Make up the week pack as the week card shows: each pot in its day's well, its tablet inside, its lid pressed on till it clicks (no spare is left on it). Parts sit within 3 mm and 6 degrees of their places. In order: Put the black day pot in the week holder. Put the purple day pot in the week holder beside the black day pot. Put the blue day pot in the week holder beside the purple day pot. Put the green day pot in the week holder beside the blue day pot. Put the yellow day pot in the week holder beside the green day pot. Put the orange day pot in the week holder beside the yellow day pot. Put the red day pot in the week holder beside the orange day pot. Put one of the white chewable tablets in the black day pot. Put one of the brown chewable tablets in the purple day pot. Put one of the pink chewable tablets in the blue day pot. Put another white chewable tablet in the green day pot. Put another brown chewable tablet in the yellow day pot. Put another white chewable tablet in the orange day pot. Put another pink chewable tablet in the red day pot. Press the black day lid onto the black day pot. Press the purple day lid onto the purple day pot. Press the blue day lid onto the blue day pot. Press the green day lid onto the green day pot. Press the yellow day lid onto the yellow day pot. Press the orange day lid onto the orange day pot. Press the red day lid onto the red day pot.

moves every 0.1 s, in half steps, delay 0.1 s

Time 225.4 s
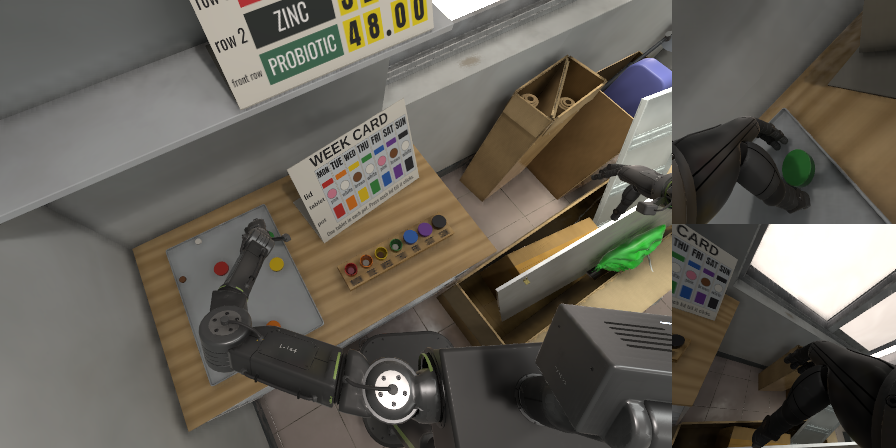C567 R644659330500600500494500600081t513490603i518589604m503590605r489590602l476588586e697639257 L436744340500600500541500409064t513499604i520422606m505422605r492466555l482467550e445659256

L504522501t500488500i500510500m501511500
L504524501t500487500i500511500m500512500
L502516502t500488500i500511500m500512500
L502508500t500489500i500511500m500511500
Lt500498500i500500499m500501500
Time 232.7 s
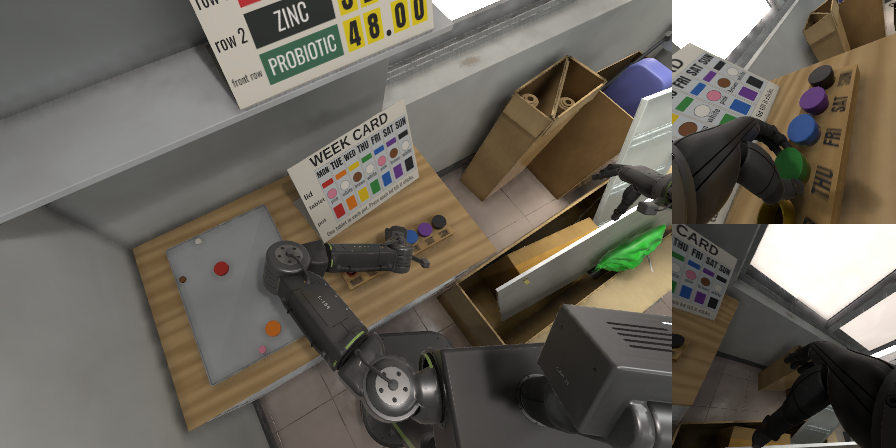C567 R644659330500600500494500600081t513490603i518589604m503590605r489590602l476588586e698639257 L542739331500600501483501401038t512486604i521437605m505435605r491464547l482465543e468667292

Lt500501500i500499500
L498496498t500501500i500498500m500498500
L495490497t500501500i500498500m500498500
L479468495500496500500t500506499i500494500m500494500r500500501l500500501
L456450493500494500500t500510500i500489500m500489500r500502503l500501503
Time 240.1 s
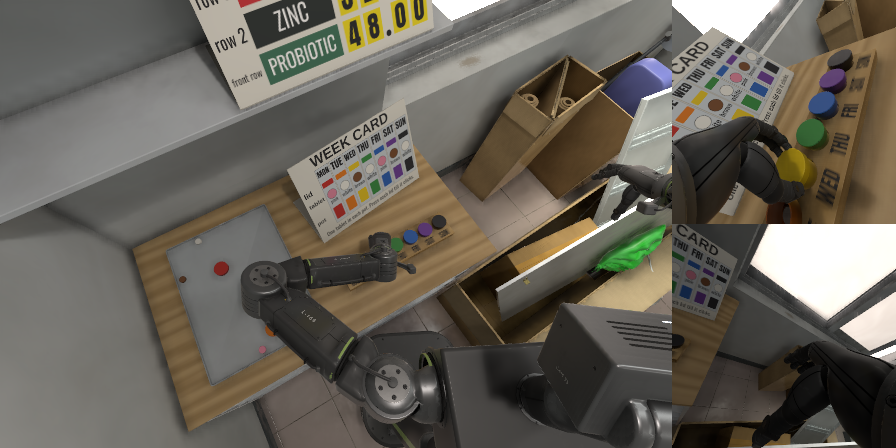C567 R644659330500600500494500600081t513490603i518589604m503590605r489590602l476588586e698639257 L529735324500600500492500400038t511488604i521439605m506438605r492465548l482465543e458667280

L500514498
L500514498t505460485i497522493
L500514498t505462486i497521493m501520492
L500514498t504464488i498520494m501519493
L498514498t504465489
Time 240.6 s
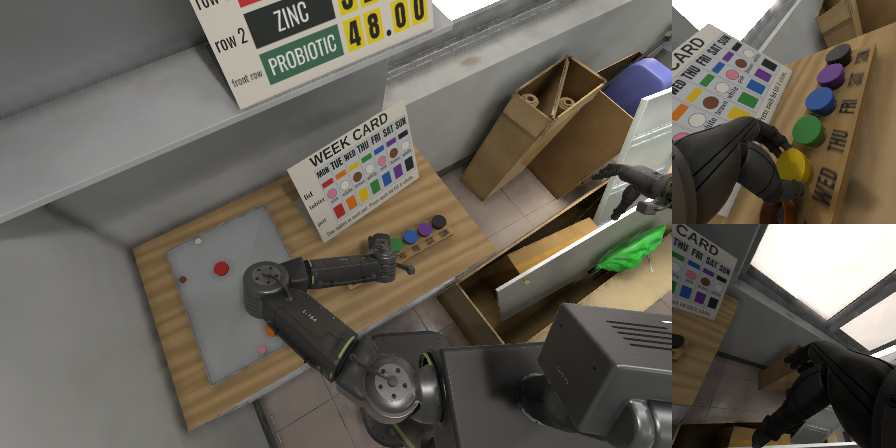C567 R644659330500600500494500600081t513490603i518589604m503590605r489590602l476588586e698639257 L529738325500600500492500400038t512488605i520438605m504438605r492464547l482465543e458669280

L497516496t504466490i498518495m500517494
L497520496
L497522496
L497522496t504464489i497519495m499518494
Lt504461487i497520494m499520493
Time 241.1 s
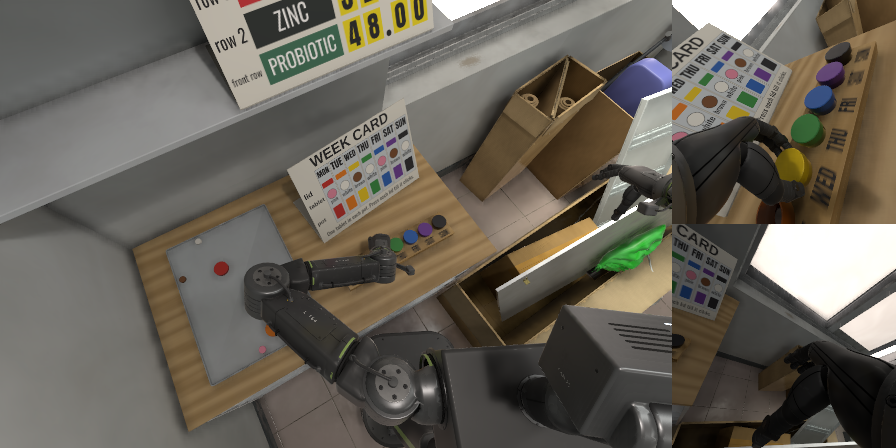C567 R644659330500600500494500600081t513490603i518589604m503590605r489590602l476588586e698639257 L529739325501600500492501400038t512489604i521439605m505438605r492464547l482465543e458670280

L498500498500500500500t505458485i497521493m500521492
hold
hold
Lm499521492
hold
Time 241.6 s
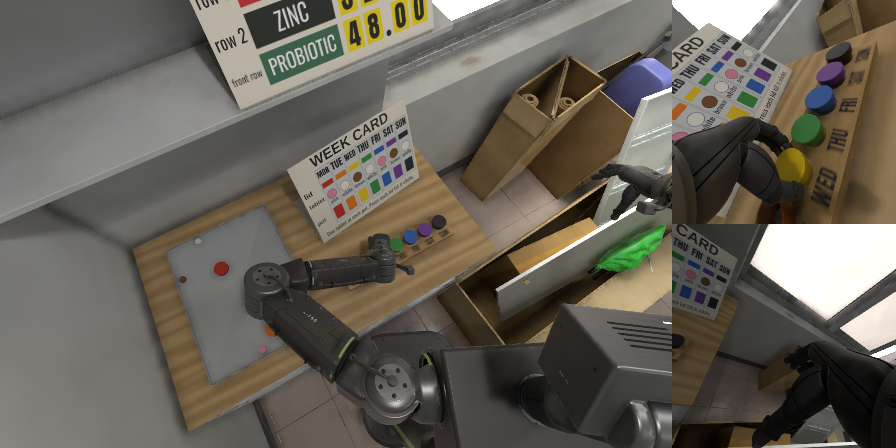C567 R644659330500600500494500600081t513490603i518589604m503590605r489590602l476588586e697639257 L529739325501600500492500400037t511489604i522440605m506439605r492464547l482465543e458670280

hold
L499502496t504469492i497515496m499515495
L499500496t501491499i499504499m500505499
Lt500501500i500499500m501500500
Lt500501500i500499500m501499500
L497496496t500501500i500498500m500498500
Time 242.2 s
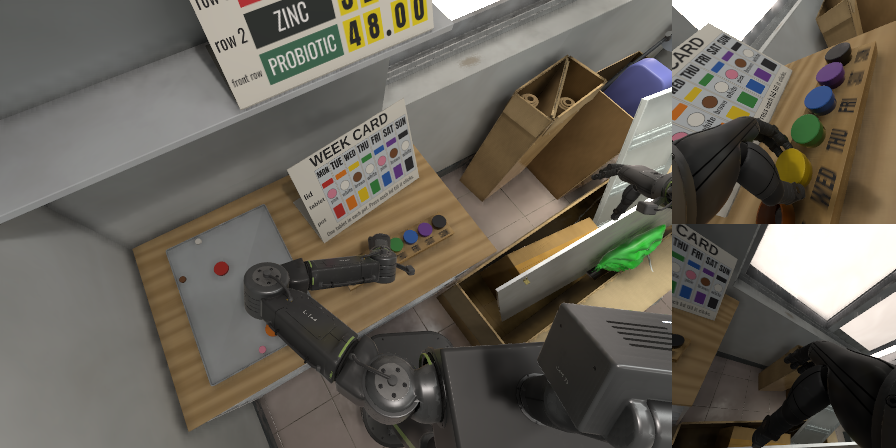C567 R644659330500600500494500600081t513490603i518589604m503590605r489590602l476588586e698639257 L529739325501600500492501400041t511491604i522438605m506437605r492464547l482465543e458670280

L495490497t500501500i500498500m500498500
L477478496500498500500t501504500i500494500m500494500r500500501l500500501
L454466492500494500500t501507500i499489500m500489500r500501503
L424470484500490500500t501508500i498487500m500488500l500501504
L399482477500488500500t501505500r500501505l500501503
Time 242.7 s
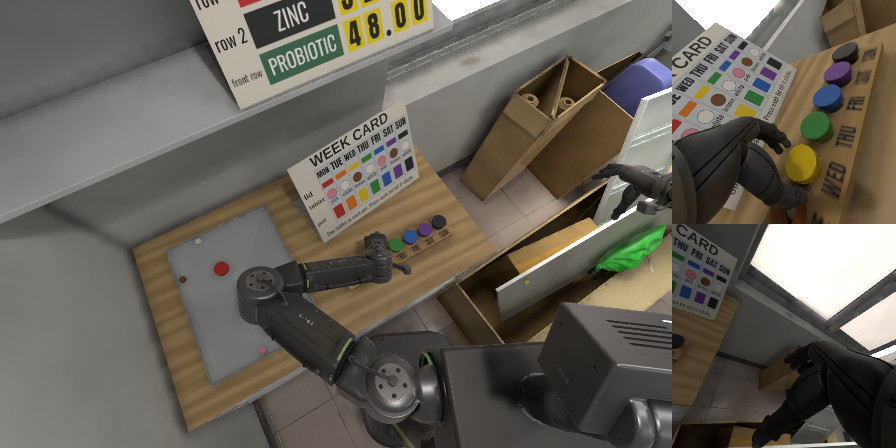C567 R644659330500600500494500600081t513490603i518589604m503590605r489590602l476588586e698639257 L525735324500600500494500400055t512497604i522429605m506428605r492465549l482465544e456668277

L379494466500486500500t500502500l501502503
L367500458500484500500r500500503l501501503
L364500450498482500500t500499500r500500502l501501503
L364500442498482500500r500500502
L367498435500482502500
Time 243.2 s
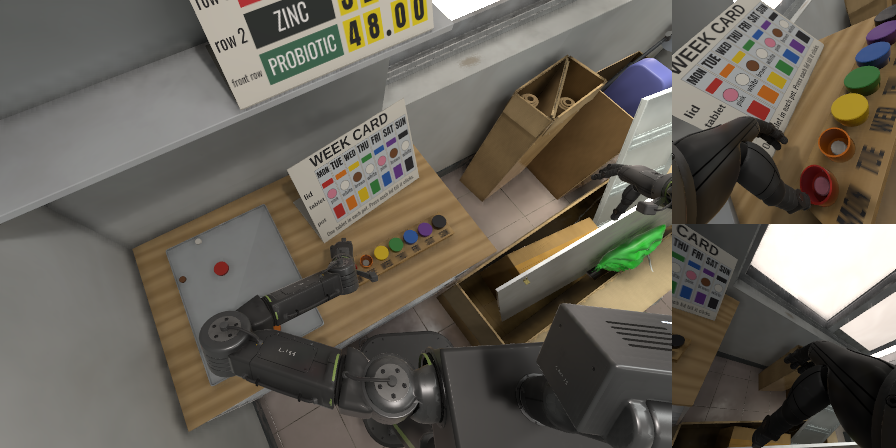C567 R644659330500600500494500600081t513490603i518589604m503590605r489590602l476588586e698639257 L499734316501600500504500400065t512500604i520423605m506423605r492466554l482468549e444662253

L372500426500482502500
Re500498500 L376500417500482502500r500501501e504466357
L381500411500482500500
L389498405500482500500
L394500398500482500500
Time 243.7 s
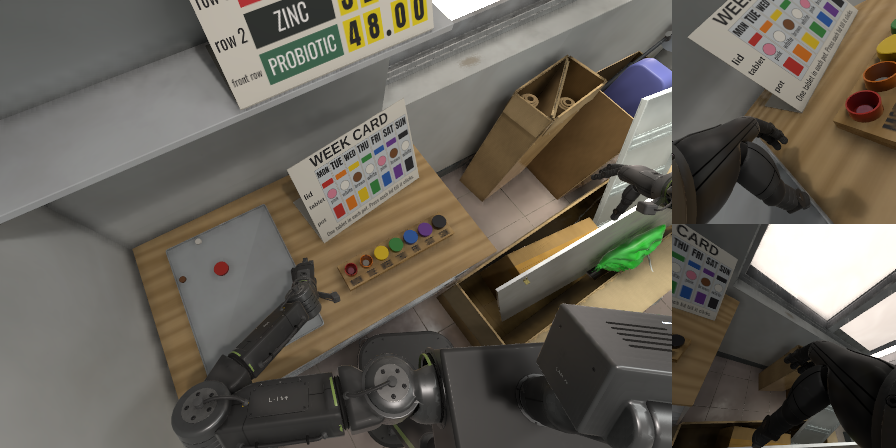C567 R644659330500600500494500600081t513490603i518589604m503590605r489590602l476588586e698639257 L473734300500600500517500401064t512499604i520423605m506423605r492466556l482468550e442654223

L398498391500482500500
L406502388498482500500
L416518388498482500500
L428536397498484502500
L445550416500488500500
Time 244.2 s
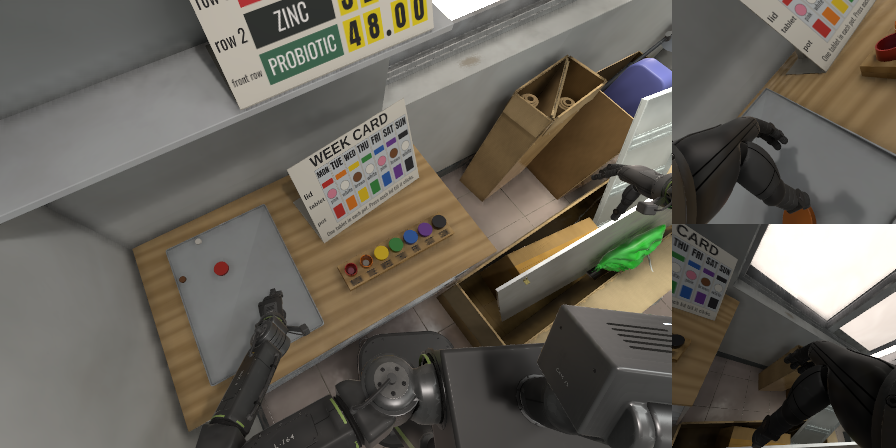C567 R644659330500600500494500600081t513490603i518589604m503590605r489590602l476588586e697639257 L453736278501600500530500404064t512499604i520423605m506423605r492467556l482468550e451645199

L463554435500490500500
L479540461
hold
hold
hold
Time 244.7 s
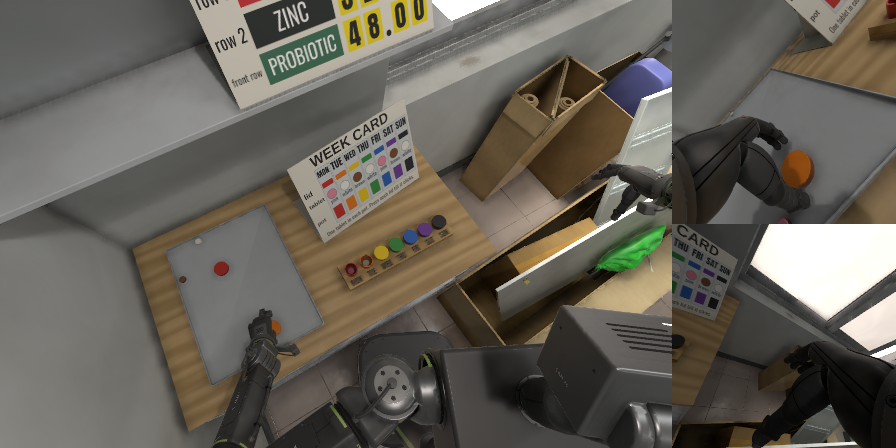C567 R644659330500600500494500600081t513490603i518589604m503590605r489590602l476588586e698639257 L446744268501600501535500406064t512499604i520423605m506423605r492467556l482468550e455648192

hold
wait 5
L502512502t500494500i500507500m500506500
L503524504t500488500i500512500m500511500
L501526504t500487500i500513500m500512500
L500518502t500488500i500512500m500512500
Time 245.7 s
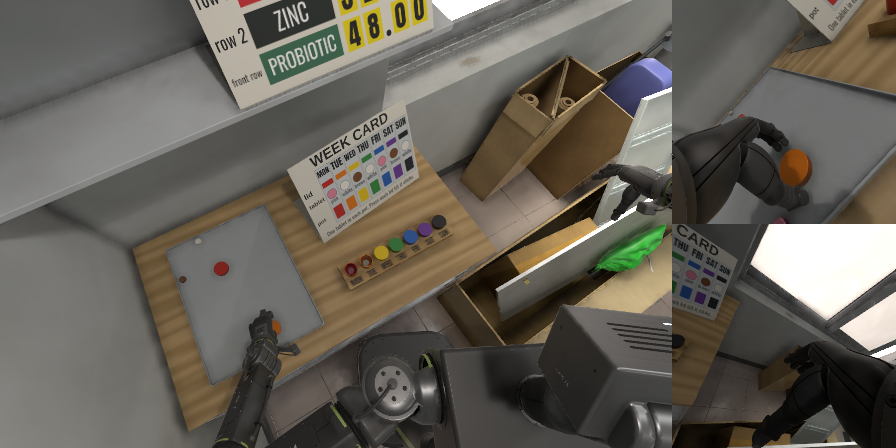C567 R644659330500600500494500600081t513490603i518589604m503590605r489590602l476588586e698639257 L447746268500600500535500406054t512494604i520429605m506428605r492467556l482468550e455650192

L500510498t500489500i500505500m500510500
Lt500498500i499501500m499501500
Lt501492499i499503499m499502498r500499498l500499499
Lt502487498i499506499m499506498r500500497l500500498
Lt502486498i499507499m500507498
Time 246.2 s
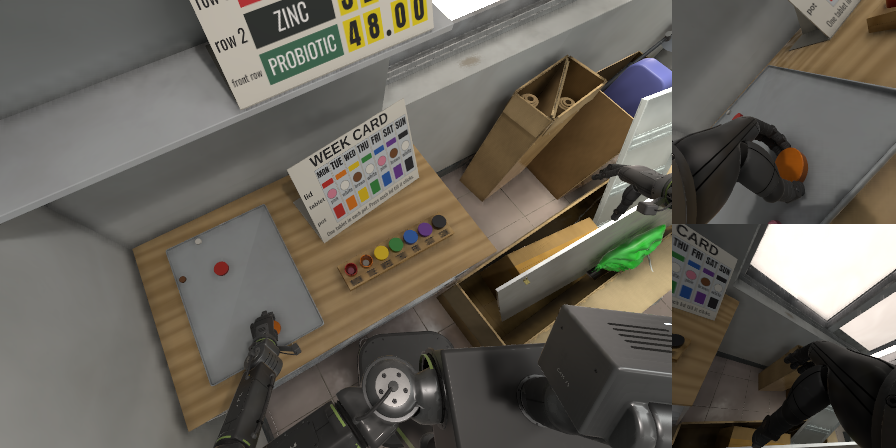C567 R644659330500600500494500600081t513490603i518589604m503590605r489590602l476588586e698639257 L447748268500600500535500406041t512488605i520435605m505434605r492466555l482467549e454652193

L500500498t501485497i499509499m500509498r500500498l501500498
L500496500r500500498l501500498
L502488502r500500498
L513466514500502500500r500500498l500500498e500478500
L528444532500506500500e495466509
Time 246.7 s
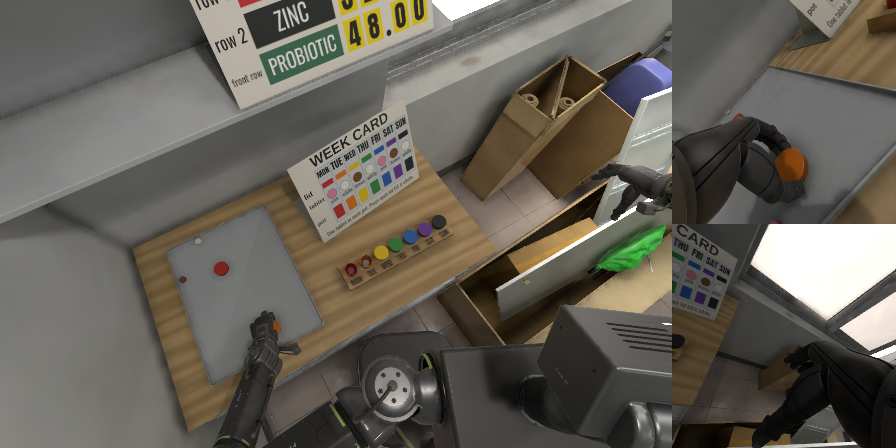C567 R644659330500600500494500600081t513490603i518589604m503590605r489590602l476588586e697639257 L447747269500600500535500406040t512488604i520436605m505435605r492466551l483467546e454652193

L549432552500510500500t501484498m500507499r500500498l500500498
L569436571500512500500
L585456583500514500500
L594478590500516500500r500499498l500499499
L601492590500516500500
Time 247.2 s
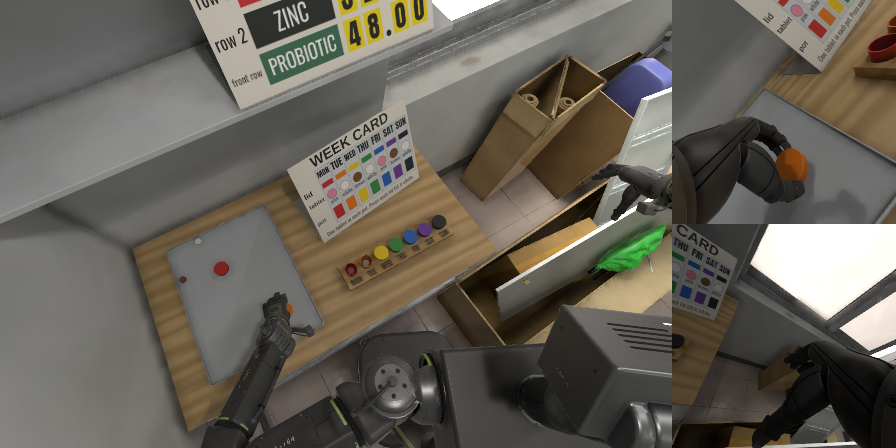C567 R644659330500600500494500600081t513490603i518589604m503590605r489590602l476588586e697639257 L459735282500600500528500404040t512488604i520436605m505435605r492467549l483467544e451647198

L606496588500516500500
L612498585502516500500
L615498580502516500500r499499499l500499499
L618498575502518500500
L620498571502518500500
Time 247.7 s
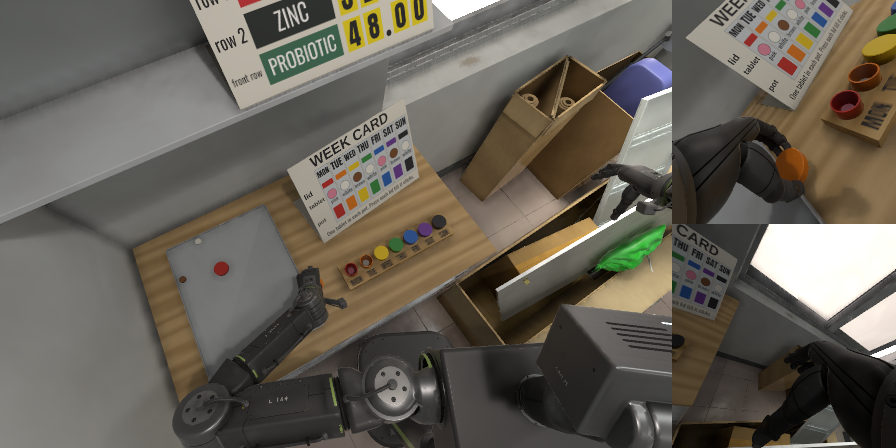C567 R644659330500600500494500600081t513490603i518589604m503590605r489590602l476588586e697639257 L481735300500600500516500401040t512488604i520436605m505435605r492465547l482466543e443655222

L622498564502518500500
L624498560500516500500e521520661
L620498551500514500500e534516654
L611498544500514500500
L589498532502512500500
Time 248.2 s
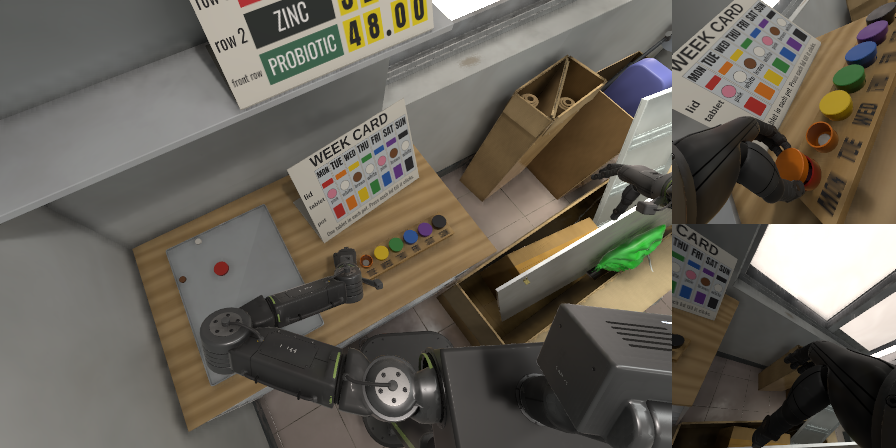C567 R644659330500600500494500600081t513490603i518589604m503590605r489590602l476588586e698639257 L507735313500600500505500400040t512488604i520436605m505435605r491465547l482465543e444661255

L565498522
L539498512
L519498503500504498500t500484497m501508498r500499500
hold
hold
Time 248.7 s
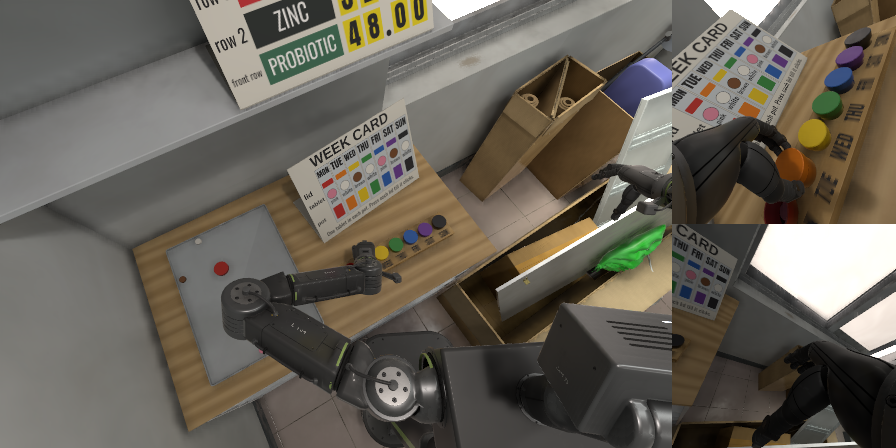C567 R644659330500600500494500600081t513490603i518589604m503590605r489590602l476588586e698639257 L518735317500600500500500400039t512488604i520436605m505435605r491464547l482465543e450663270

L498500498500500500500
hold
L500500500t502474493i498513497m499513496l500500501
L500504502t504461486i498520495m499519493
L498506502t504460485i498521495m499520493
L498510500t505459484i497523494m500522492
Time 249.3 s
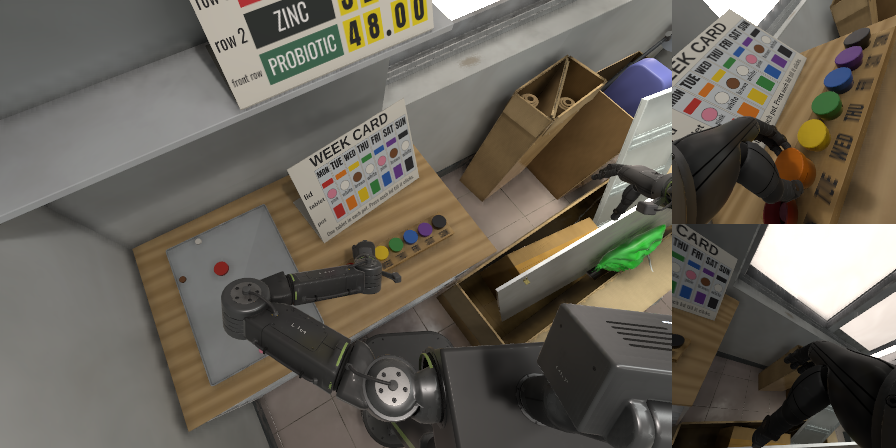C567 R644659330500600500494500600081t513490603i518589604m503590605r489590602l476588586e698639257 L518735318500600500500500400038t511486604i521436605m505435605r491464547l482465543e451663270

L500512498
L500514498l500500499
L500514498
L500514498
L500514498
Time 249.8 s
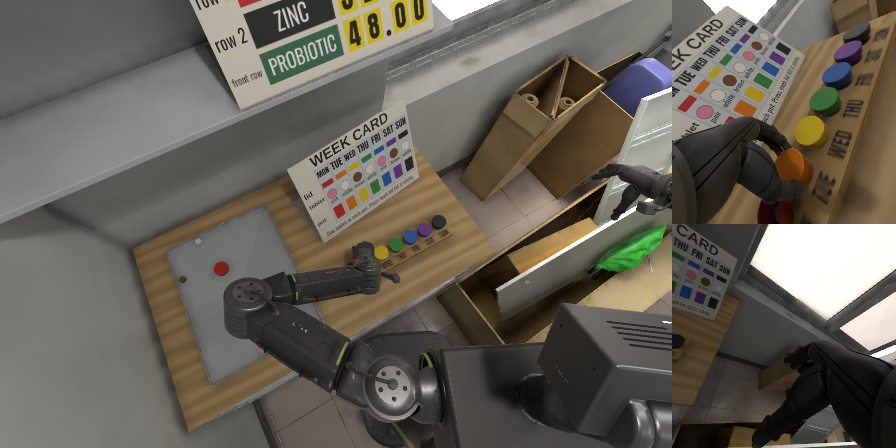C567 R644659330500600500494500600081t513490603i518589604m503590605r489590602l476588586e698639257 L517738318500600500500500400038t511487604i520437605m506436605r491464547l481465543e451664270

L500514498
L500518498
L498522498
L498524498
hold
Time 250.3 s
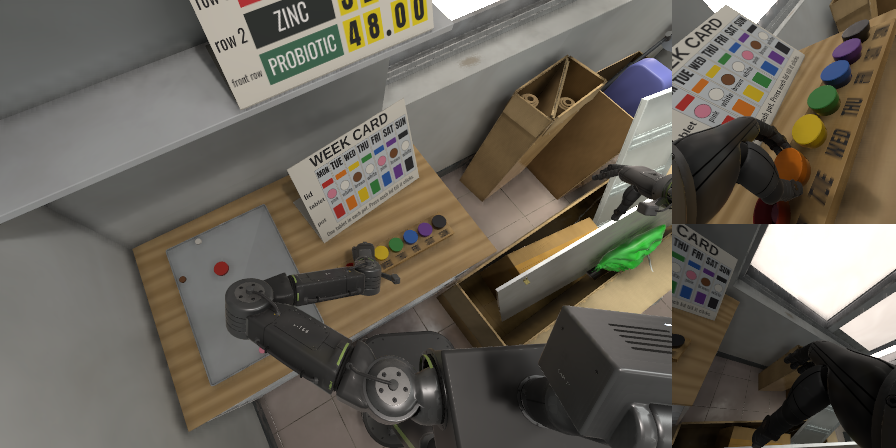C567 R644659330500600500494500600081t513490603i518589604m503590605r489590602l476588586e698639257 L518739318500600501500501400038t510487604i520438605m506436605r491464547l481465542e451665271

L498500500500500500500
L498498498
hold
hold
hold
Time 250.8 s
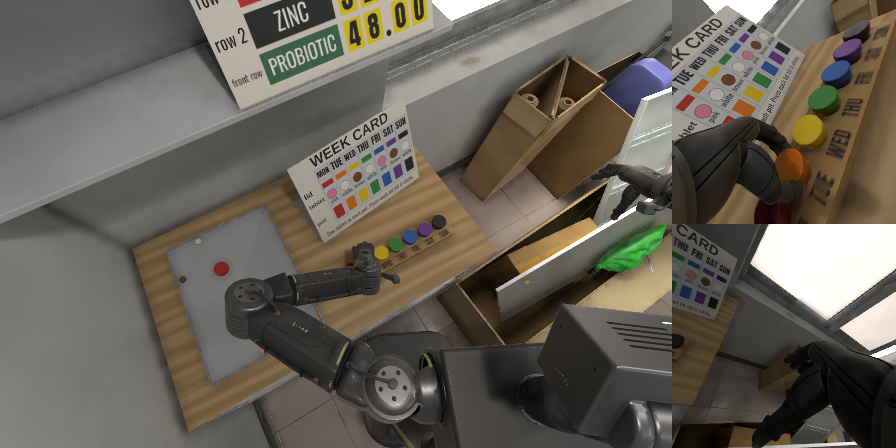C567 R644659330500600500494500600081t513490603i518589604m503590605r489590602l476588586e697639257 L518739318500600500499501400038t510487604i520438605m506436605r491464547l481465542e451665271

hold
Lt504469491i499515496m499515495
L500500498t501491499i500504499m500505499
Lt500501500i500499500m500499500
Lt500501500i499498500
L498496498t500501500i499498500m500498500
L493490497t500501500i499498500m500498500
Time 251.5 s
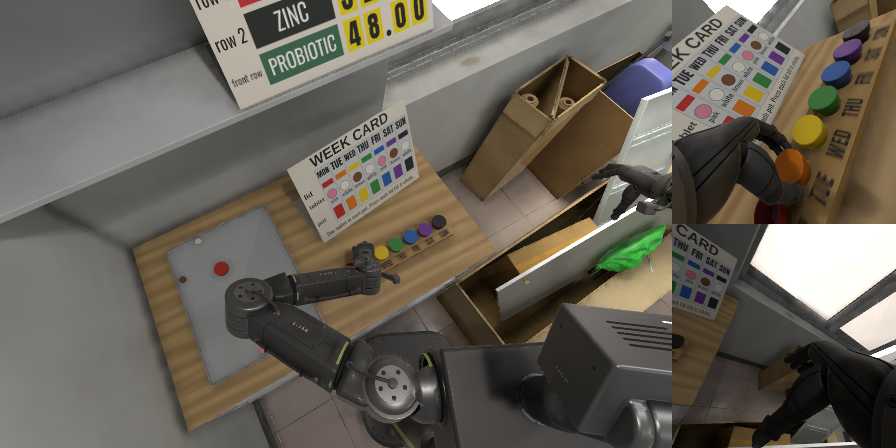C567 R644659330500600500494500600081t513490603i518589604m503590605r489590602l476588586e698639257 L518739318500600500500500400043t510490604i520436605m506434605r491464547l481465542e451665271

L473468494500494500500t501506499i500494500m500494500r500500501l500500501
L444450493500488500500t502510499i500489500m500489500r500502503l501501504
L409454489500480500500t502509500i500488500m500488500r500502505
L384474487500476500500i500493500m500493500r500501503l501501505
L370490486500472500500t501501501m500498500r500500502
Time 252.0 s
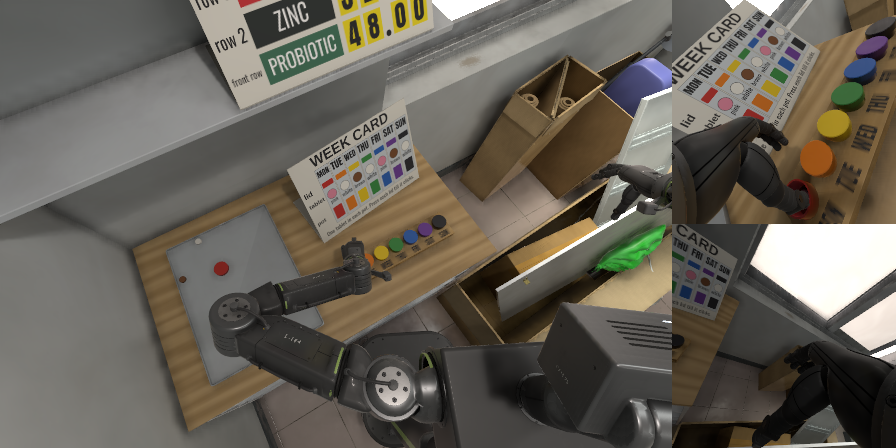C567 R644659330500600500494500600081t513490603i518589604m503590605r489590602l476588586e698639257 L507732317500600500507500400064t512499604i520424605m506423605r492466551l482466546e447661262

L364496487500472500500r500500502l500501503
L362498489500472502500l500500501
L360500489498472502500t500499500r500500502l500500501
L360500489500470502500r500500502l500500501
L361500491500470500500
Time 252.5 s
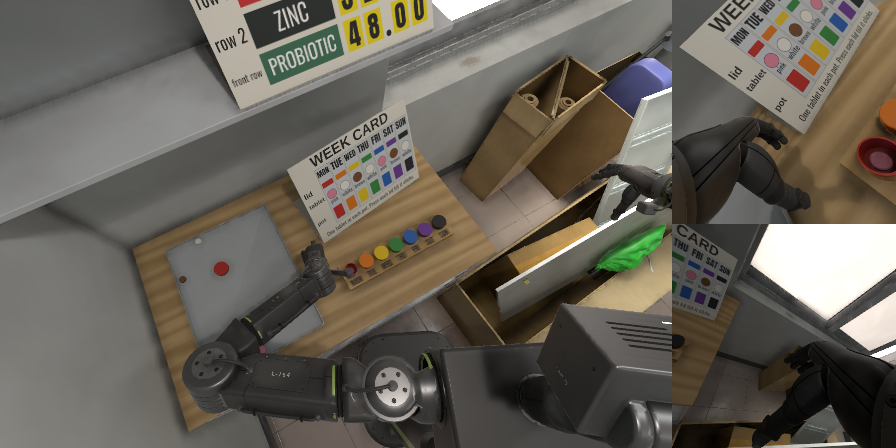C567 R644659330500600500494500600081t513490603i518589604m503590605r489590602l476588586e698639257 L479732315500600500527500404064t513499605i520423605m506422605r492466554l482467549e442658239

L363500491500470500500
L361498493500470500500r500500501
L363498495500470502500e504500463
L362498497500472502500
L362498497500472502500
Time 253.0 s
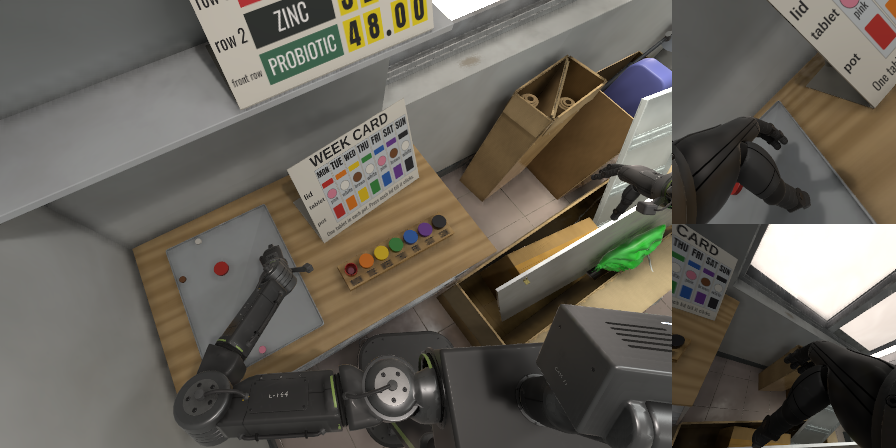C567 R644659330500600500494500600081t513490603i518589604m503590605r489590602l476588586e697639257 L450732314501600500547499412064t513499605i520423605m506422605r492466555l482467550e442656227

L362500497500470502500
L362514497500470502500
L364530499500470502500
L364540501500472502500
L367546502500472502500
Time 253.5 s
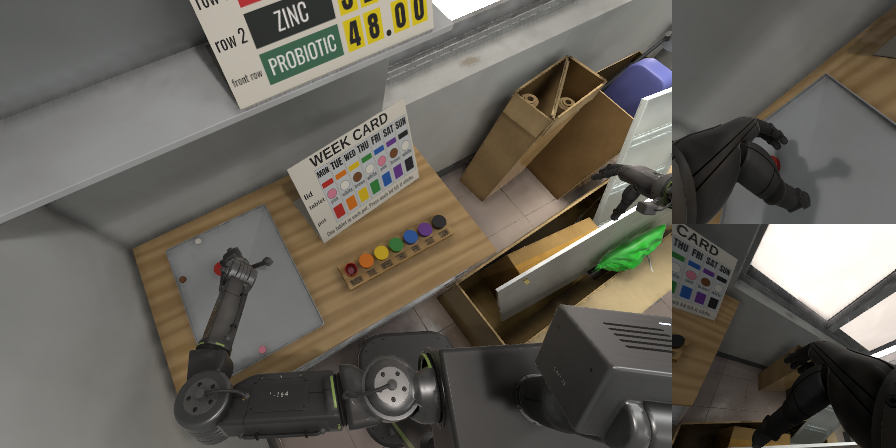C567 R644659330500600500494500600081t513490603i518589604m503590605r489590602l476588586e697639257 L421735314501600500564499423064t513499605i520423605m506422605r492466555l482467550e442656228

L385546503500476502500e499512567
L411544503501480504500e502512562
L446530503e500506547
hold
L492504501
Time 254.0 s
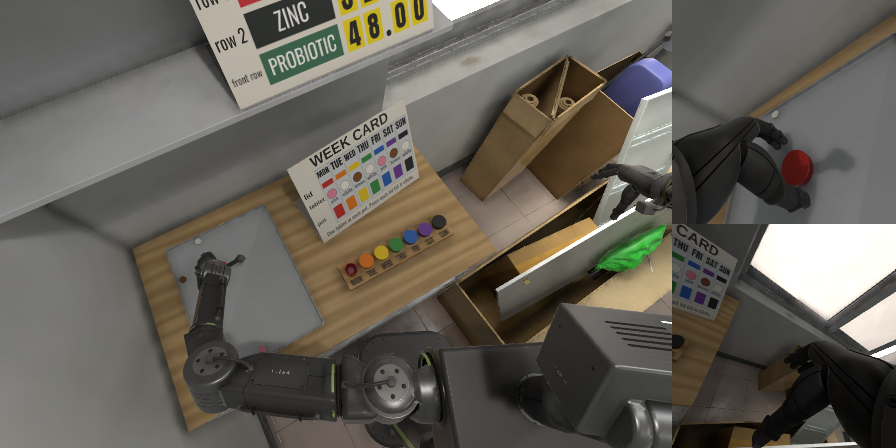C567 R644659330500600500494500600081t513490603i518589604m503590605r489590602l476588586e698639257 L401744314501600500574500433064t513499605i520423605m506422605r492466555l482467550e442658239

hold
hold
hold
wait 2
L504500497
hold
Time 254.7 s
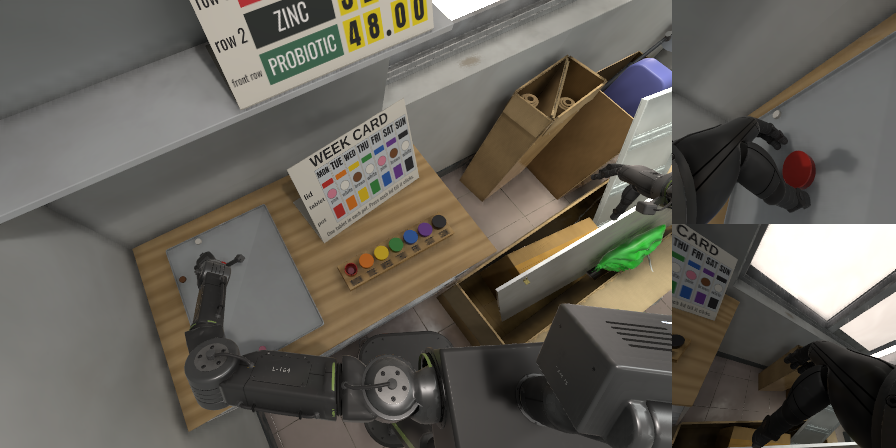C567 R644659330500600500494500600081t513490603i518589604m503590605r489590602l476588586e698639257 L400744314500600500575500433064t513499605i520423605m506422605r492466555l482467550e442659241

hold
hold
L504510499t500498500i500503500m500503500
L504522499t500492500i500508500m500509500
L502524500t500489500i500512500m500512500
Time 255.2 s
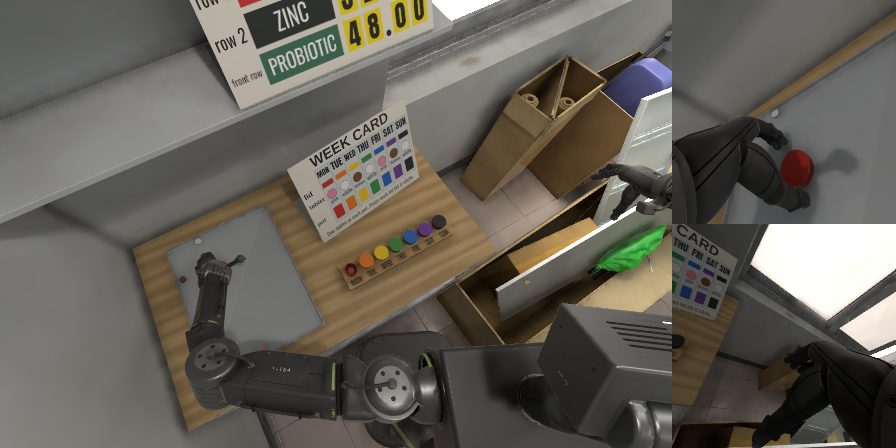C567 R644659330500600500494500600081t513490603i518589604m503590605r489590602l476588586e698639257 L401745314500600500574500433062t513498605i520424605m506423605r492466555l482467550e442659241

L502518498t500489500i500512500m500512500
Lt500490500i500512500m500512500
Li500502500m500505500
Lt500496500i500501500m499501500
Lt501489499i499503499m499502499r500500498l501500498
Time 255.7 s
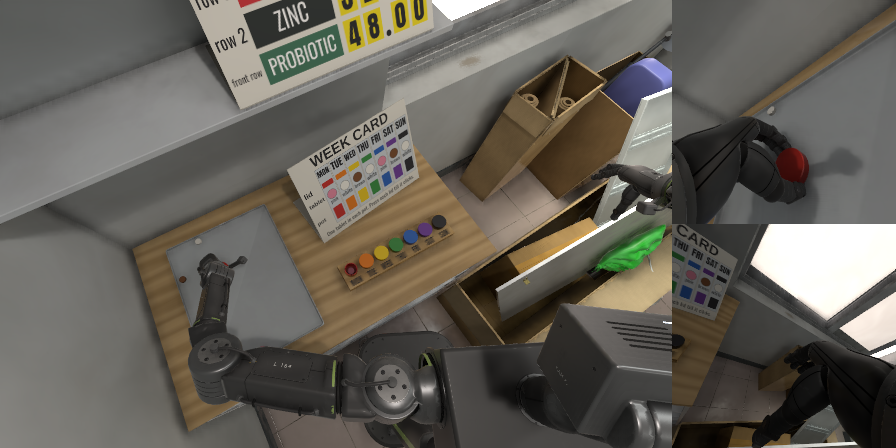C567 R644659330500600500494500600081t513490603i518589604m503590605r489590602l476588586e698639257 L401748314500600500575500433041t513490605i520436606m506436606r492466555l482467550e442660243

Lt501484498i499507499m499505498
L500500500m500506498r500500497
L500494500t501484497i499509499m500508498l501500498
L502486500t501484497r500500498
L520464499502504500500r500500498l500500498
L542442497502510500500r500500498l500500498
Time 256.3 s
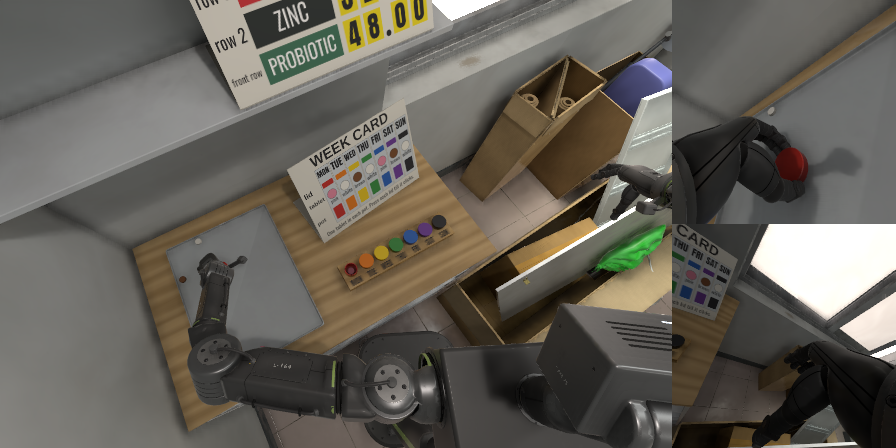C567 R644659330500600500494500600081t513490603i518589604m503590605r489590602l476588586e698639257 L401747314500600500574500433040t513488605i520436606m505435605r492466552l483467547e442659243

L570430494500516500500t501489499i500506499m500506499r500500498
L594434492500522500500t501487498i500507499m500507499r500500498l500499498
L612454493500526498500t501486498i499508499r500500498
L625476495500528498500t501484497m500508498r500499498e504496455
L631490496500530498500l500499499e505502469
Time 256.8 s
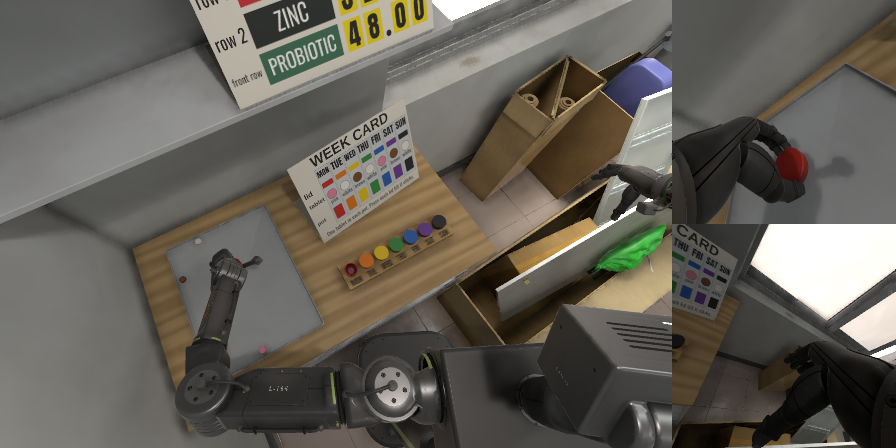C567 R644659330500600500494500600081t513490603i518589604m503590605r489590602l476588586e698639257 L418735314499600500565501424040t513488605i520436606m505436605r492466549l482466544e442656231

L635498493500532498500e502504477
L635498493500532498500i499509498r500499499l500499499
L636500491500532498500
L634500491500532498500
L635500493500532498500
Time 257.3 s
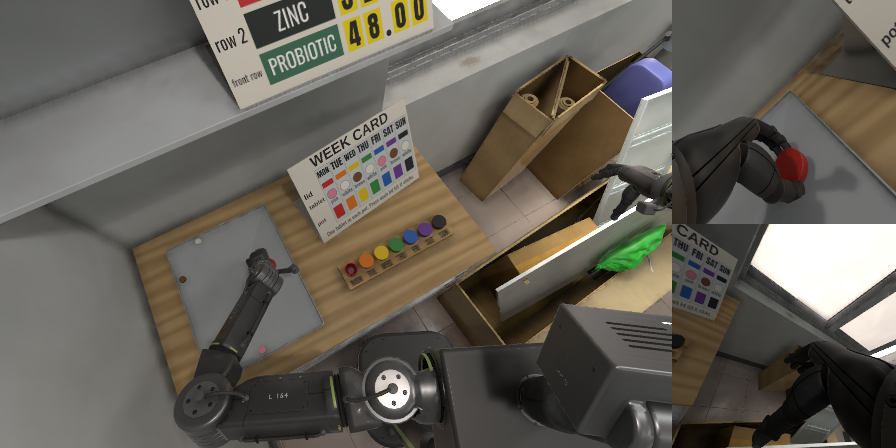C567 R644659330500600500494500600081t513490603i518589604m503590605r489590602l476588586e697639257 L445735313499600500547501412040t513488604i520436605m505436605r492465547l482465543e442656226

L635500493500532498500
L635500493500532498500
L634500491500530498500
L635498493500532498500
L635498493500532498500
